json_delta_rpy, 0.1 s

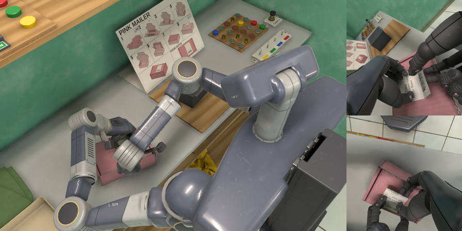R 433 115 112, 80 -43 -42, -37 20 -91, 23, tips 15 28 124, 24 66 125, 7 66 125, -10 40 66, -21 39 59. L 486 89 83, 1 -1 -100, 19 98 -1, 37, tips 16 -21 124, 21 -74 125, 4 -72 125, -12 -75 122, -27 -76 109. Base. Camera -130 490 1117, 43 -46 -78, -74 -68 -1

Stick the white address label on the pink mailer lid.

{"right": {"position": {"x": -4.4, "y": 1.7, "z": 0.1}, "grip": 0.25}, "left": {"grip": 0.47}}
